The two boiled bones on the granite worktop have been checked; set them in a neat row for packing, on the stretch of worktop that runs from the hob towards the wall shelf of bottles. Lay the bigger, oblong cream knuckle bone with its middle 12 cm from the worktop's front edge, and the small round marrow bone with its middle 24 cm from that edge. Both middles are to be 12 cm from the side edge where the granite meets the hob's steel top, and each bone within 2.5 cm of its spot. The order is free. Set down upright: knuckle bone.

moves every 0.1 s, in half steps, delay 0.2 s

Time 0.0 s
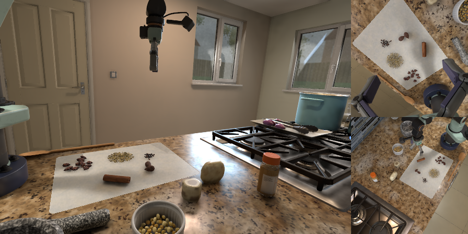C512 R491497374500600500507500400092e426434358

hold
R510510497499498498500
R523526494501496498500
R542550489502490493500
R562572483503484489500
R577590479506478482500
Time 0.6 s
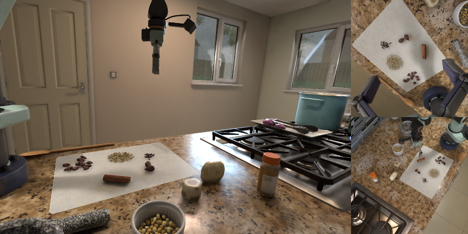C512 R493499373501600500509500400092e427435358

R584598480506474478500
R586602479508470475500
R586604479507468473500
R586606481507468473500
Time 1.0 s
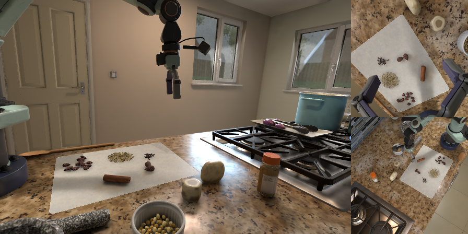C512 R506514370511599504522502402092e436441357

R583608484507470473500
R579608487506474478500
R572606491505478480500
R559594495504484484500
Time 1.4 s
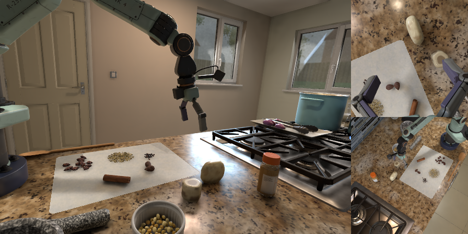C512 R520532367524596512540502408092e447451355

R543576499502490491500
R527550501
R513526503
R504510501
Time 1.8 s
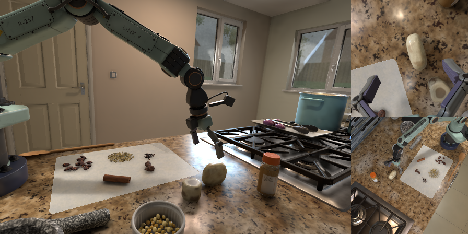C512 R530548366529594516548500412092e456465354

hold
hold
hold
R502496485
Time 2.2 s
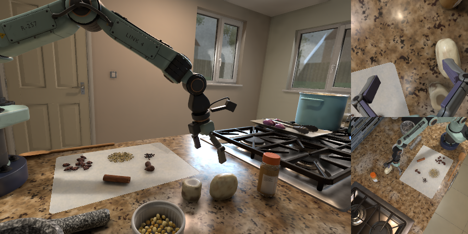C512 R531550366530594516548500412092e458468354

R504494468500502500500
R507490442500504500500
R509490425500506500500
R511492416500506500500
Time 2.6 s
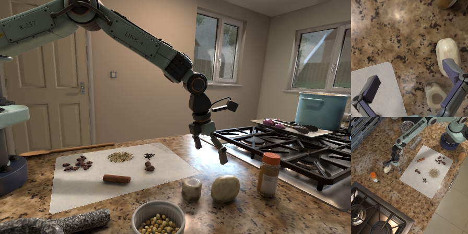C512 R531549363530594516548500412092e458468353

R511498418500506500500
R512506437
R511512458
hold
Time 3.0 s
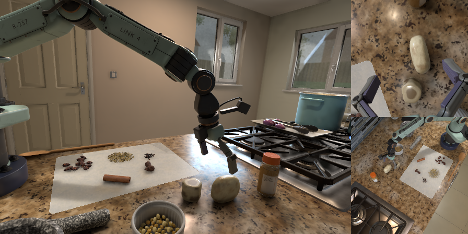C512 R533548350530594515544500410092e458469346

R504506493
hold
hold
hold
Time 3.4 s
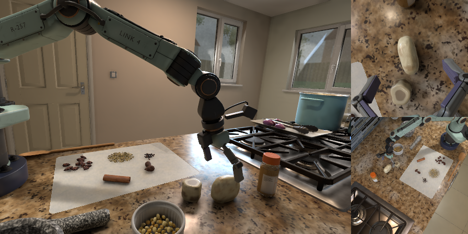C512 R535550346530594515544500410092e459472343

R505518503
R512534507500502500500
R517552510
R520556511
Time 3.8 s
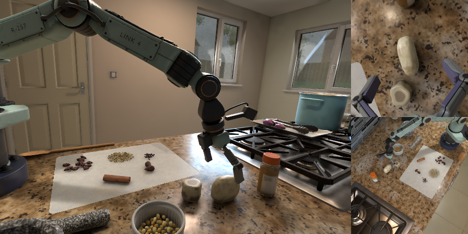C512 R535551346530594515544500410092e459473343

R517550510
R512538507499500498460
R507524504499500498460
R505512503500500500460
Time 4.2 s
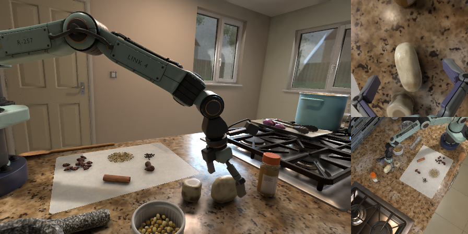C512 R538560348530594515543500410092e462482344

R502506501
R500502500500500500460
R500500500500500500460
R500500500500500500460
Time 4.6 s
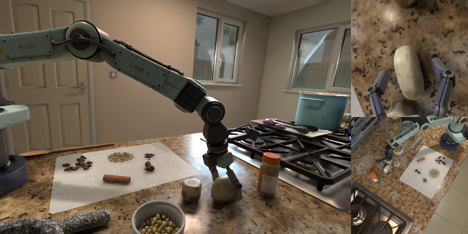C512 R539563348531594515543500410057e463486344

R500500500500500500460
R500502500500500500490
R500502500500500500490
R500502500500500500490
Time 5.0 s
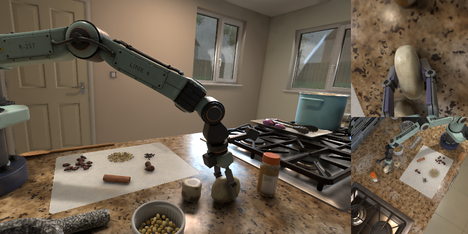C512 R539562348531594515543500410033e463485344

hold
hold
R499482502
R497460511
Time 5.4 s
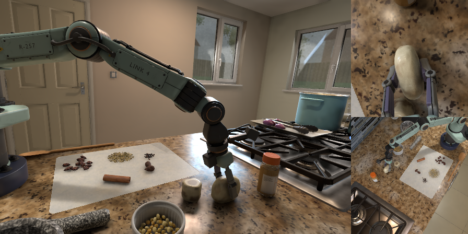C512 R539562348531594514543500410032e463485344

R491440538
R483438569
R474452598500498500500
R471472617
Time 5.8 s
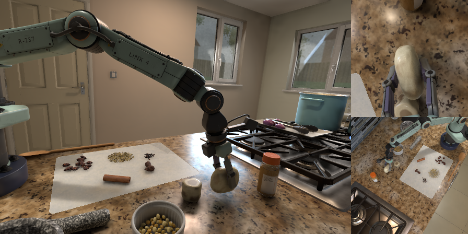C512 R538556352531594514543500410032e462481345

R468488629500496500500
R467496633
R466498635502496499500
R465498634
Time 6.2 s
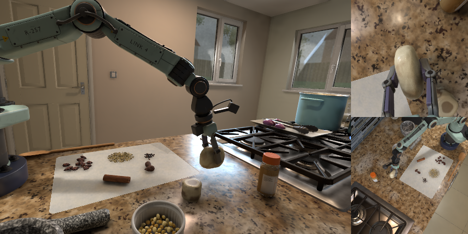C512 R533551371531594515545499410032e459472355

R467498633500496500500
R467498633
R468498635500496500500
R465500634
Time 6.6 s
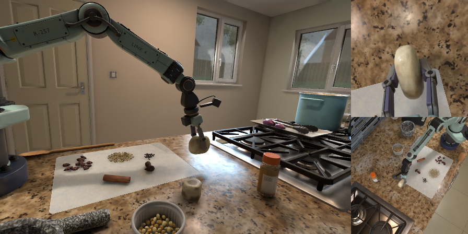C512 R527551394530594516546500411032e456470367

R467500633500496500500
R467502633
R468508629
R469518618502498499500
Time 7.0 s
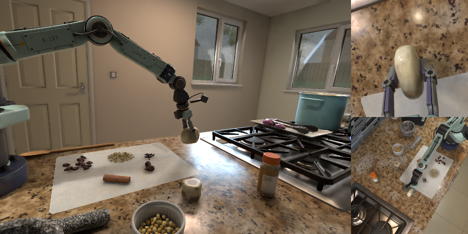C512 R521551417530594516548500412032e453473379

R478532587
R487538553
R494530524
hold
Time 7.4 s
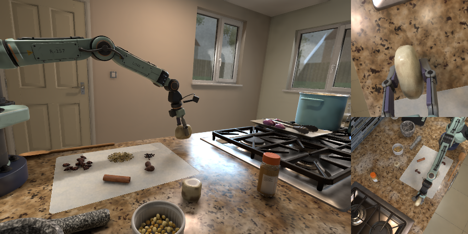C512 R516555436530594517549500413032e450482390

hold
hold
R499508498
R502518499
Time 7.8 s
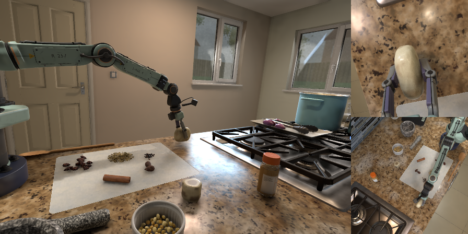C512 R516558438530594517549500413032e450486392

R500524500
R500522500
R500514500
R500508500
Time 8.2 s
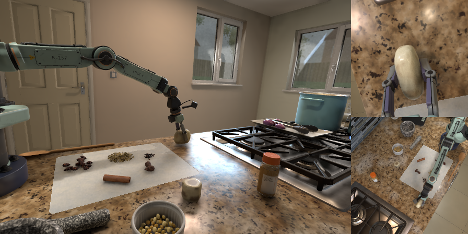C512 R516561438530594517549500413032e450488392

hold
hold
R500500500500500500540
R500500500500500500540
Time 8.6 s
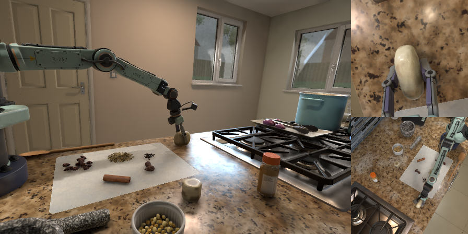C512 R516562438530594517549500413032e450489392

R500500500500500500540
R500500500500500500540
R500500500500500500540
R500500500500500500533
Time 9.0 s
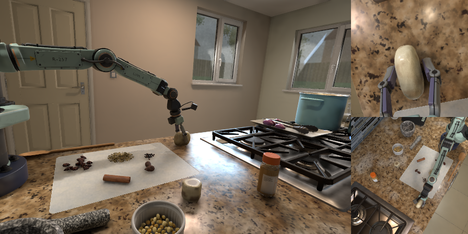C512 R516562438530594517549500413050e450490392

hold
hold
R499498498
R495482495
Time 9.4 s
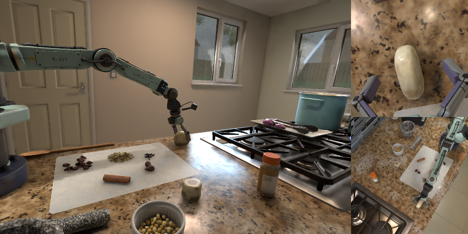C512 R516562438530594517549500413092e450490392

R487460491
R478432481
R472414466
R473416439
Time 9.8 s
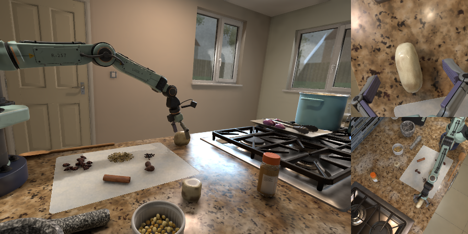C512 R515558437530594517549500413092e450486392

R479432414498502501500
R487458392
R495482379499504502500
R499496372501504502500
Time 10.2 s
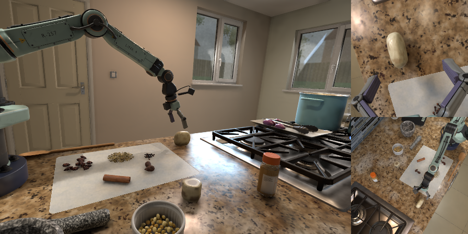C512 R511545426530594517549500413092e447467386

R502502369500504500500
R502502369500504500500
R502502369500504500500
R502502369500504500500
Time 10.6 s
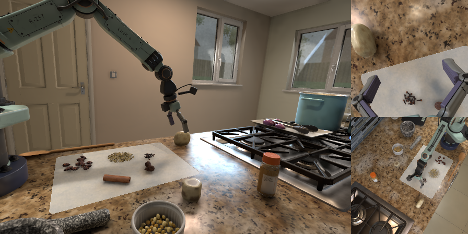C512 R511544404531594516547500412092e446457374

R502504369500504500500
R502504369500504500500
R503506371500504500500
R505508370500504500500
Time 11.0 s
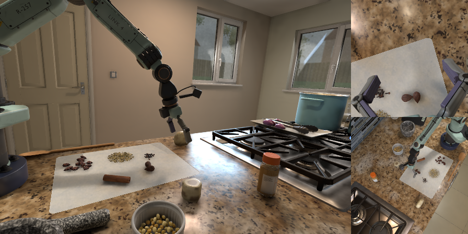C512 R511544382531594516545500411092e446452364

R507516372498504501500
R509528380
R513538393500504500500
R515544426
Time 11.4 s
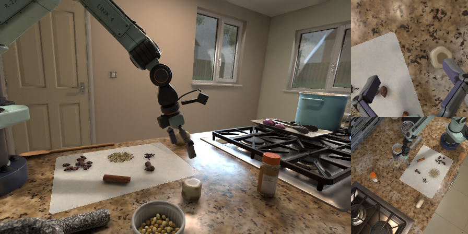C512 R512546360531594515543500410092e448452353

R515544457500502500500
R510530485
R505516495
hold
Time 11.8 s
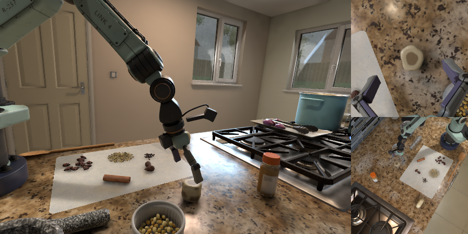C512 R515554347531594514541500409092e452457346

hold
hold
R505514503
R509528504
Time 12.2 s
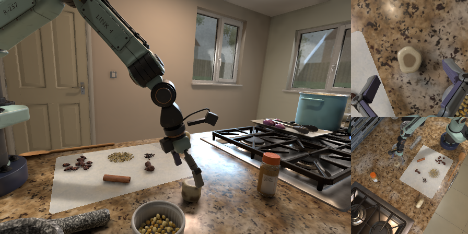C512 R515555347531594514541500409092e453459346

R514542505
R514544505
R512540505
R510530506500500500460
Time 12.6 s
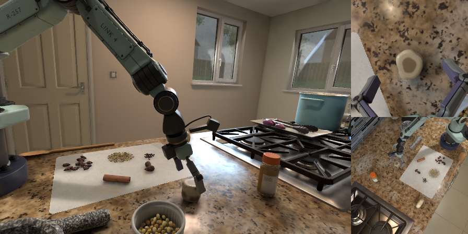C512 R517559348531594514541500409092e455462346

R507520502500500500460
R504512501500500500460
R502506499500500500460
R500502500500500500460
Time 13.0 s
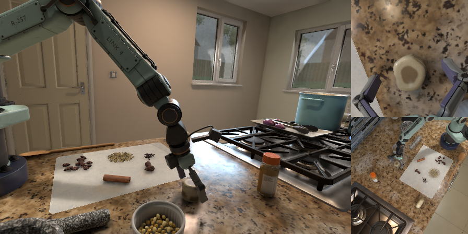C512 R518565348531594514541500409085e457467346

R500500500500500500460
R498500501500500500490
R500502500500500500490
R500502500500500500490
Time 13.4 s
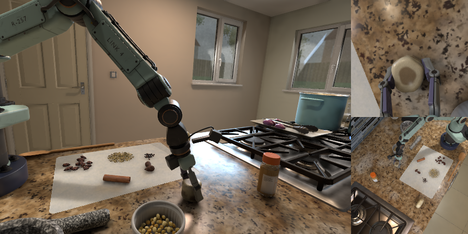C512 R519565348531594514541500409041e457468346

R500502500500500500490
hold
hold
hold
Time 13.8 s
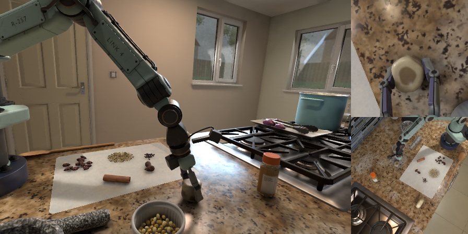C512 R519565348531594514541500409041e457468346

R501482504
R501464512
R507444533
R512440559
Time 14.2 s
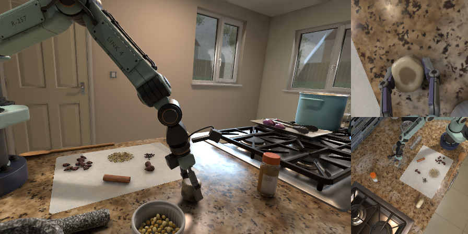C512 R519564349531594514541500409041e457467346

R518452588
R524470612
R525488624
R526496630
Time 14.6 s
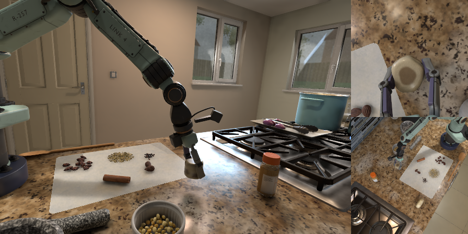C512 R521555359531594514541500409041e455462351

R525498630500502500500
R525498630
R525498630
R526502628
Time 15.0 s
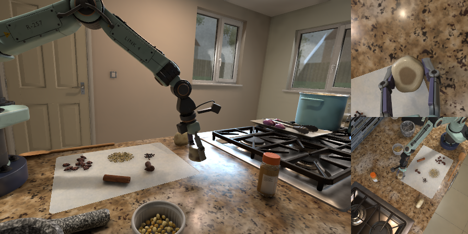C512 R525554381531594514541500409041e456466361

R524510622
R521522610
R515532581
R510536551
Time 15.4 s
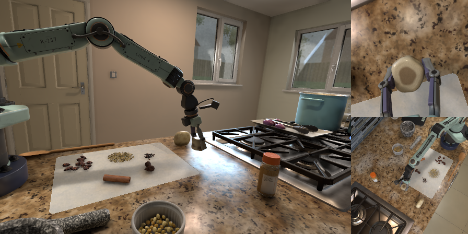C512 R529555403531594514541500409041e457475373

R504528524
hold
hold
hold
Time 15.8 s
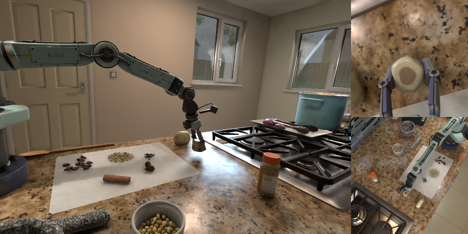C512 R531560412531594514541500409041e457487379

R500510500
R502518499
R502524499
R500522500
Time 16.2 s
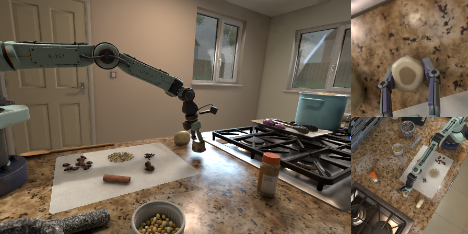C512 R531561412531594514541500409041e457488379

R500514500
hold
R500502500
hold
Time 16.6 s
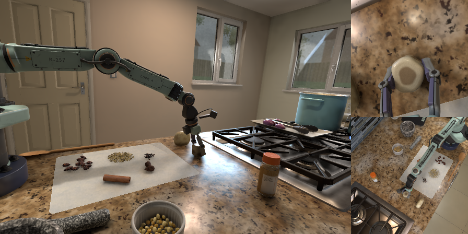C512 R531565412531594514541500409041e458491379

hold
R500500500500500500540
R500500500500500500540
R500500500500500500540
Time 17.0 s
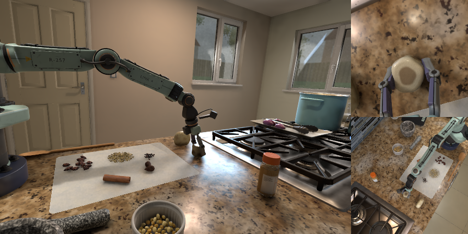C512 R531565412531594514541500409041e458491379

R500500500500500500540
R500500500500500500540
R500500500500500500527
hold
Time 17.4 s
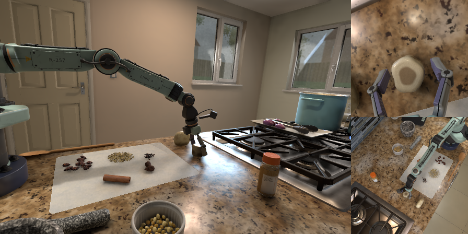C512 R531565412531594514541500409074e458492379

hold
R495490497
R490472494
R481446491
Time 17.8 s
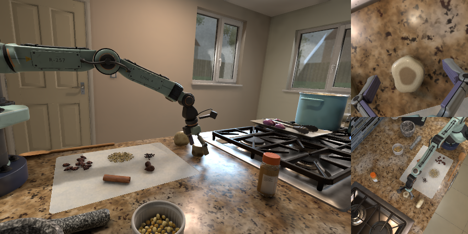C512 R531565412531594514541500409092e458492379

R470420487
R456404481
R444398478
R444412476
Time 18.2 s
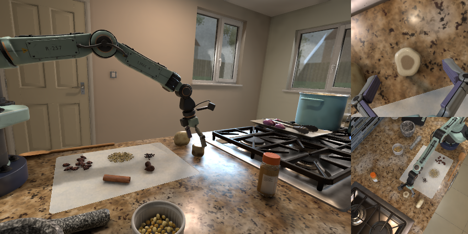C512 R527555410532594514541500409092e456481378

R451432478
R467458484
hold
R493492498
